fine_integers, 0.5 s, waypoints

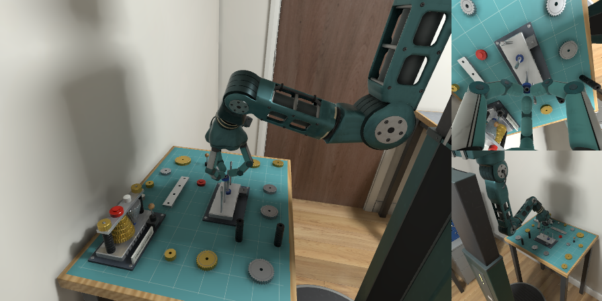R 386 -30 106, 0 -1 -100, -57 82 -1, 14, tips 0 -15 136, 13 8 136, -13 7 136. Base. Camera 287 497 461, 16 -87 -47, -98 -20 3
38583,-3002,10640,9390,-29966,94,1383,0,-1524,13605,1341,774,13605,-1293,746,13615,0,0,0

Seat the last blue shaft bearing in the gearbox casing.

38614,-3001,10323,9393,-29963,97,1144,0,-1417,13554,1201,709,13547,-1147,678,13558,5,0,-2
